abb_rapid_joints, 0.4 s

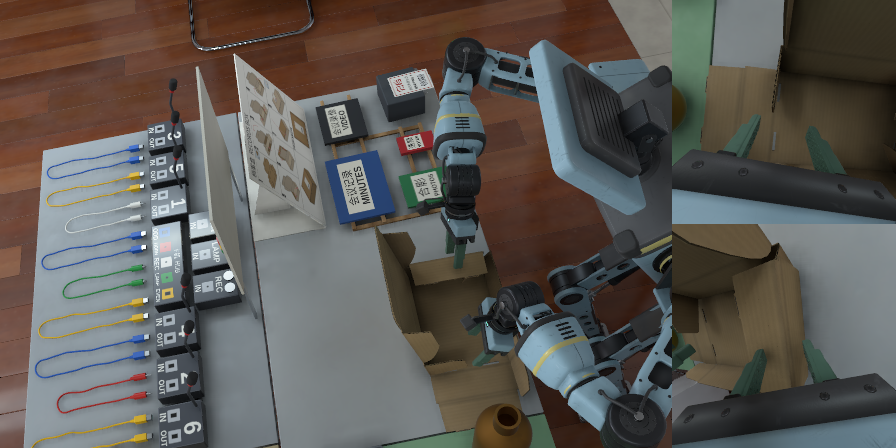R joints 132 36 -104 117 87 -56 81, 480 -53 856, 17 37 -91, 6 -93 -36, 51. L joints 127 49 -95 125 71 -80 69, 496 186 865, 37 -3 -93, -15 -99 -3, 64. Torso joints 328. Base. Camera 773 824 2407, -2 -56 -83, -98 18 -10
T_ROB_R: MoveAbsJ [132.1,35.6,-103.9,116.6,86.6,-56.2,80.9], vmax, fine, tool0;
T_ROB_R: g_MoveTo 51.0;
T_ROB_L: MoveAbsJ [126.7,48.8,-95.3,125.1,70.6,-80.2,69.3], vmax, fine, tool0;
T_ROB_L: g_MoveTo 63.5;
Set_torso [327.7];
Set_base [0.0,0.0,0.0];

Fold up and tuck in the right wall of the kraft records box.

T_ROB_R: MoveAbsJ [131.7,35.2,-104.6,116.2,86.0,-56.5,81.2], vmax, fine, tool0;
T_ROB_R: g_MoveTo 50.4;
T_ROB_L: MoveAbsJ [129.9,43.9,-94.0,121.4,88.6,-83.6,31.1], vmax, fine, tool0;
T_ROB_L: g_MoveTo 86.5;
Set_torso [330.3];
Set_base [0.1,0.0,0.0];
